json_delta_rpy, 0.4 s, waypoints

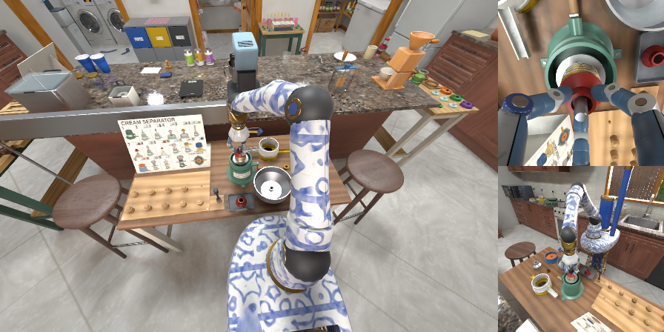R 555 125 190, 0 0 -100, -80 60 0, 26, tips 0 -19 146, 18 11 147, -19 11 146. Base. Head -6 54. Camera 13 143 800, 58 -7 -81, -11 -99 0

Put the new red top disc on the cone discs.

{"arm": {"position": {"x": 0.2, "y": 0.1, "z": 10.9}, "grip": 0.22, "thumb": {"thumb_x": 0.0, "thumb_y": -3.2, "thumb_z": -0.5}, "index": {"index_x": 3.2, "index_y": 1.7, "index_z": -0.5}, "middle": {"middle_x": -3.0, "middle_y": 1.8, "middle_z": -0.5}}, "base": {"forward": 0.2, "left": 0.0, "turn_left": 0.0}}
